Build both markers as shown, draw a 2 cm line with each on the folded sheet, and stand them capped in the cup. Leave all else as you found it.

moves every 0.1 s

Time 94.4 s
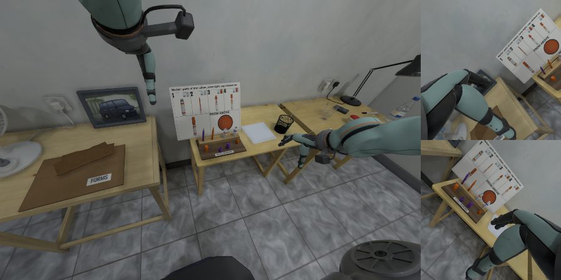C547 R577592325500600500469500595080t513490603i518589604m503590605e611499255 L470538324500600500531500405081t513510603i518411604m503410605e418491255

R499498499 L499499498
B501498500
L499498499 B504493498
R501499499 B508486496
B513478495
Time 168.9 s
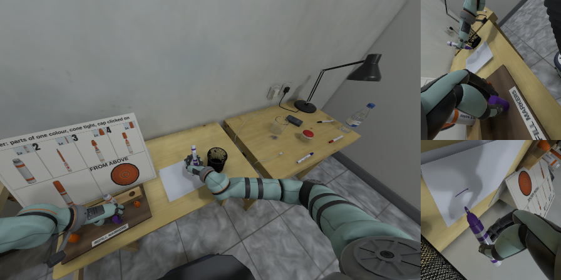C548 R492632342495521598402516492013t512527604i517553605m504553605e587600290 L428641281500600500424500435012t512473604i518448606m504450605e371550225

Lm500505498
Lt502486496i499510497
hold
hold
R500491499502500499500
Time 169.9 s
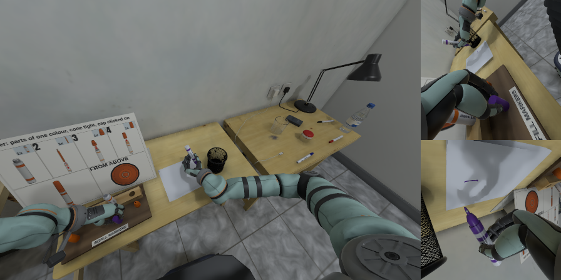C548 R489626339486494599415552491013t512526604i518552605m504553605e585596295 L428641281500600500424500435012t513473605i518448606m503450605e371550225

R493495491525489469500
R494495492525490469500
R495494492525490470500t502519493i499489496m500493497
R495494492525490470500 L501497499
R494495492525489469500e486484515 L501491499
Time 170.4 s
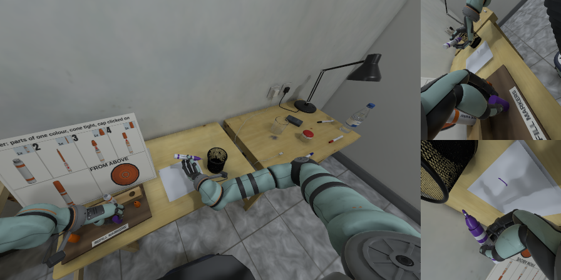C548 R485623334453466582460590514013t510526604i519552605m503553605e579589303 L428640281500600500424500435012t513473605i518448606m503450605e371550225

R494496492525489469500t504519494e485483515 L502482500
R494498493525490470500e485485513 L504471503
R494500493525489470500 L507462505500501500500
R494502492525489469500 L510456507t502485495i499511496
R494504492525490469500 L513454509500501500500t502483494i499512496m500505498
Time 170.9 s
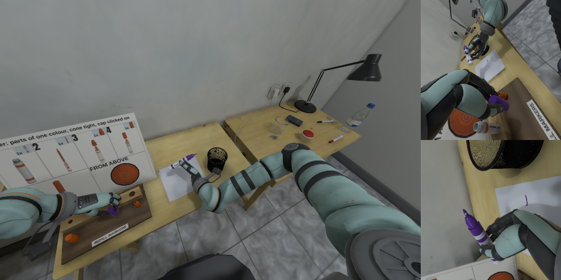C548 R480624329419472552507583555014t511526604i519552605m503553605e571581310 L431621284500600501424500435011t513473605i517448606m503450605e371540223

R494504493524490469500 L518457515t502481493i499513495m500506498
R493504493524489469500e479484510 L524464522500501500500i500514495e509486524
R493504493524489469500e477484509 L530477528500502500500t502483494i500512496e513492538
R492504492524489469500e477485507 L535489532500502500500t501486495i500510496m501504498
R492504492524490470500t504519493e476486506 L537495534500502500500i499511496
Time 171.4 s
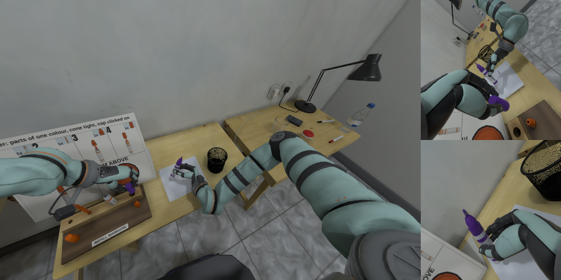C548 R475629325404509527529536589014t511526604i519552605m503553605e561573314 L447608299499600500422499438011t513473604i518448606m503450606e377534238

R492504492522490472500 L537497534500502500500t501484494i499512496m501505498
R493507493518492477500 L537499533501502499500t502481493i499513495m500506497
R495511494513495484500 L537499533501502499500
R498513496506497492500 L535499532501502500500t502481493
R501513499501499497500 L531499529
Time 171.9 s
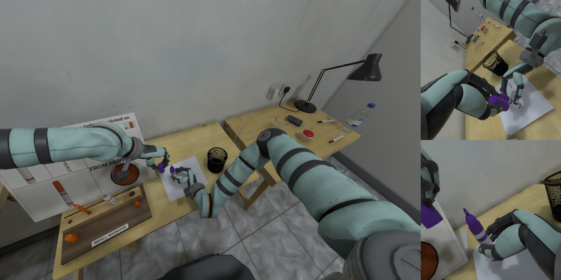C548 R472636322408533522524504597014t513526604i519552605m503553605e551571314 L466608317499600499419499441010t513473604i519449605m503450605e392537260

R501507499 L523499521501501500500
L515499513
L506499505
Lt502484494i498511496m501505498
L500499499t501487496i498509497
